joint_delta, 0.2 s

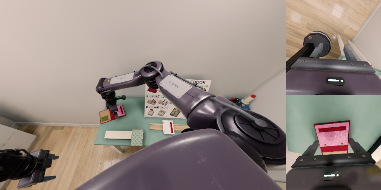R joints 81 4 -113 58 -65 5 65, 539 -23 824, 0 0 -100, -99 13 0, 104. L joints 108 82 -126 127 -73 -9 34, 330 330 919, 0 0 -100, 99 -15 0, 70. Torso joints 780. Base. Head -29 52. Camera 122 -34 1485, 54 -30 -79, -48 -88 0

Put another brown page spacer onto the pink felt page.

R513508509519487500507500 B500500500 E501500
